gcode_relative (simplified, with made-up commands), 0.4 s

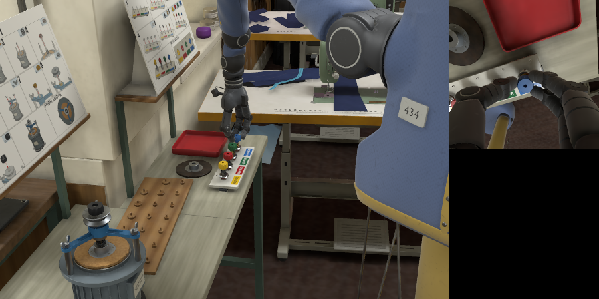R -107 -902 80, -1 -1 -100, -96 -27 1, 19, tips 0 -22 176, 15 17 178, -15 22 178. Base. Camera 1062 538 936, -55 -71 -44, -78 63 -4

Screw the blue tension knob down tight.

G91 G1 X-1.1 Y-1.3 Z-0.2 A-0.3 B-0.3 C-43.8 S3.2
M100 (thumb) 0.0 7.2 -4.6
M100 (index) 0.0 -6.5 -3.5
M100 (middle) 0.0 -6.2 -3.4
